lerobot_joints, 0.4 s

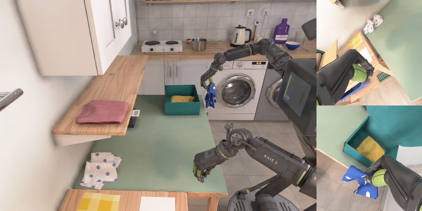R joints 40 97 -53 103 88 -52 9, 382 -506 958, -21 -1 -98, 98 1 -21, 0, tips 16 40 125, 22 52 126, 2 48 125, -12 47 122, -28 85 110. L joints 62 61 -64 109 53 -68 44, 519 274 973, 0 1 -100, -100 7 0, 0, tips 14 -39 123, 22 -48 125, 4 -49 125, -13 -51 121, -28 -53 109. Torso joints 459. Base. Camera 648 851 1625, 6 -86 -51, -100 -5 -3
{"right_j1.pos": 39.7, "right_j2.pos": 96.8, "right_j3.pos": -52.9, "right_j4.pos": 102.8, "right_j5.pos": 87.9, "right_j6.pos": -51.8, "right_j7.pos": 8.8, "right_grip.pos": 0, "right_thumb_x.pos": 15.5, "right_thumb_y.pos": 39.6, "right_thumb_z.pos": 124.5, "right_index_x.pos": 22.2, "right_index_y.pos": 51.8, "right_index_z.pos": 126.1, "right_middle_x.pos": 2.1, "right_middle_y.pos": 47.8, "right_middle_z.pos": 125.2, "right_ring_x.pos": -12.4, "right_ring_y.pos": 47.3, "right_ring_z.pos": 121.8, "right_little_x.pos": -27.6, "right_little_y.pos": 84.5, "right_little_z.pos": 109.7, "left_j1.pos": 62.0, "left_j2.pos": 60.8, "left_j3.pos": -63.7, "left_j4.pos": 109.3, "left_j5.pos": 52.6, "left_j6.pos": -68.2, "left_j7.pos": 44.1, "left_grip.pos": 0, "left_thumb_x.pos": 13.7, "left_thumb_y.pos": -39.4, "left_thumb_z.pos": 123.0, "left_index_x.pos": 21.6, "left_index_y.pos": -48.2, "left_index_z.pos": 124.9, "left_middle_x.pos": 4.3, "left_middle_y.pos": -49.2, "left_middle_z.pos": 124.7, "left_ring_x.pos": -12.9, "left_ring_y.pos": -50.6, "left_ring_z.pos": 121.2, "left_little_x.pos": -27.7, "left_little_y.pos": -52.8, "left_little_z.pos": 109.2, "t1.pos": 459.0, "forward.pos": 0.0, "left.pos": 0.0, "turn_left.pos": 0.0}

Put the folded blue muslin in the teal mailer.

{"right_j1.pos": 42.1, "right_j2.pos": 86.6, "right_j3.pos": -48.5, "right_j4.pos": 94.5, "right_j5.pos": 83.4, "right_j6.pos": -60.3, "right_j7.pos": 7.9, "right_grip.pos": 0, "right_thumb_x.pos": 20.9, "right_thumb_y.pos": 78.5, "right_thumb_z.pos": 102.6, "right_index_x.pos": 17.9, "right_index_y.pos": 25.9, "right_index_z.pos": 113.1, "right_middle_x.pos": 5.4, "right_middle_y.pos": 37.7, "right_middle_z.pos": 119.3, "right_ring_x.pos": -12.4, "right_ring_y.pos": 47.9, "right_ring_z.pos": 121.6, "right_little_x.pos": -27.6, "right_little_y.pos": 84.6, "right_little_z.pos": 109.7, "left_j1.pos": 62.0, "left_j2.pos": 60.9, "left_j3.pos": -63.7, "left_j4.pos": 109.4, "left_j5.pos": 52.7, "left_j6.pos": -68.2, "left_j7.pos": 44.1, "left_grip.pos": 0, "left_thumb_x.pos": 14.7, "left_thumb_y.pos": -42.7, "left_thumb_z.pos": 121.9, "left_index_x.pos": 21.7, "left_index_y.pos": -49.7, "left_index_z.pos": 125.1, "left_middle_x.pos": 4.4, "left_middle_y.pos": -49.4, "left_middle_z.pos": 124.6, "left_ring_x.pos": -12.8, "left_ring_y.pos": -51.0, "left_ring_z.pos": 121.6, "left_little_x.pos": -27.7, "left_little_y.pos": -53.6, "left_little_z.pos": 109.2, "t1.pos": 459.0, "forward.pos": -0.1, "left.pos": 0.0, "turn_left.pos": 0.0}
